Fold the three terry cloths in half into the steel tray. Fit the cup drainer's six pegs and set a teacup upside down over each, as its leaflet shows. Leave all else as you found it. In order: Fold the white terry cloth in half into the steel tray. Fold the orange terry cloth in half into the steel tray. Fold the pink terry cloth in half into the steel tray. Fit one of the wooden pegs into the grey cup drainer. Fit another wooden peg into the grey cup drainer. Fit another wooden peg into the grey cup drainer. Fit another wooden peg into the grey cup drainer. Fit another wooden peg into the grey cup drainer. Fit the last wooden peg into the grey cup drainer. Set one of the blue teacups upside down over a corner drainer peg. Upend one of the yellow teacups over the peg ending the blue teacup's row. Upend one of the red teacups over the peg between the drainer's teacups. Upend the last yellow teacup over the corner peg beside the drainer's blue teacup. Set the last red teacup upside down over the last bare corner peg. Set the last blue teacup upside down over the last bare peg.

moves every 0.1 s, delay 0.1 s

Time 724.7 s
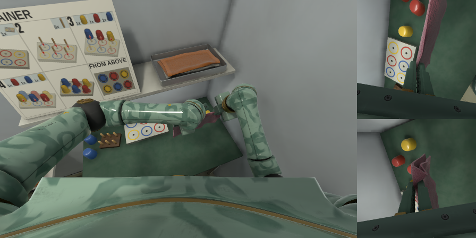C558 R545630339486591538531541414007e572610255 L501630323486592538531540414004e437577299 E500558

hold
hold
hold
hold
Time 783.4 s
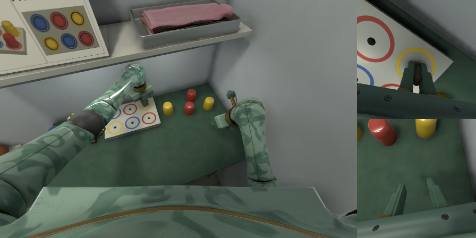C558 R545628325485591539594501535040e568613242 L452645363500600500576500565011e434582295 E500558

L500506500
L500510499
L500509498
L500507498
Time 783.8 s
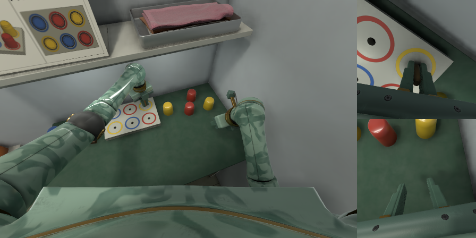C558 R545628325485591539594501535040e568613242 L452645362500600500576500565011e434583294 E500558

L500505498
L500503498
hold
hold
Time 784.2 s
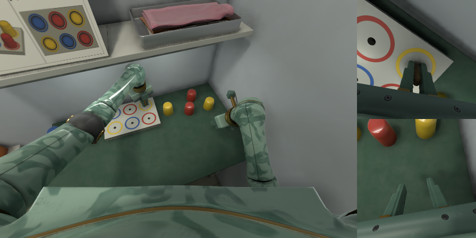C558 R545628325485591539594501535040e568613241 L452645362500600501576500565011e433583293 E500558

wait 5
L500502498
L500501498
L500500498
L500499498
hold
hold
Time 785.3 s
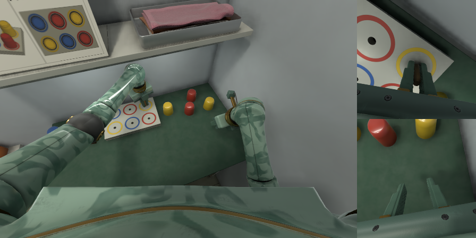C558 R545629325485591539594501535040e568613241 L453645361500600500576500565011e433584292 E500558

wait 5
L500498499
L500497500
hold
hold
hold
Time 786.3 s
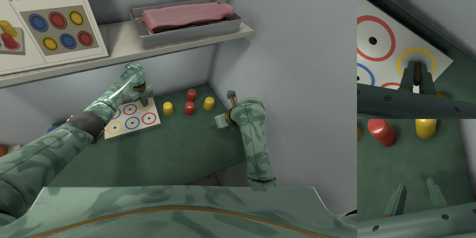C558 R545629325485591539594501535040e568613241 L452644362500600500576500565011e433583293 E500558

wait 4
L500496500
L500493499
L500491499
L500491500
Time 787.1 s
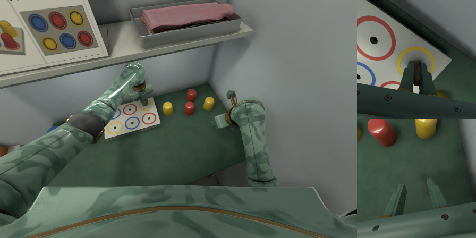C558 R545629325485591539594501535040e568613241 L453643362500600500576500565011e433583292 E500558

L500492500
L500495499
L500497499
hold
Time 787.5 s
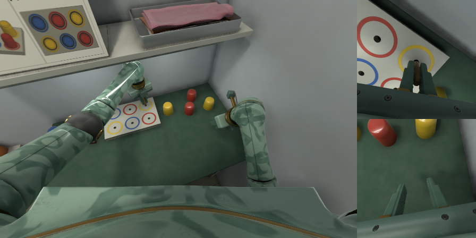C558 R545629325485591539594501535040e568613241 L452640362500600500576500565011e432583292 E500558

L500501500
L501504500
L501506500
L500507499
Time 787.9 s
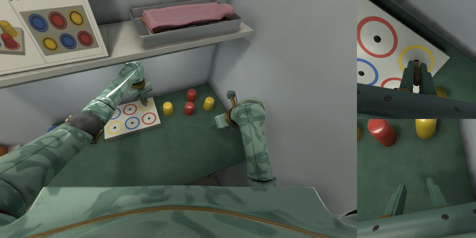C558 R545629325485591539594501535040e568613241 L453640362500600500576500565011e432583293 E500558

L500507499
L500507500
L500505500
hold
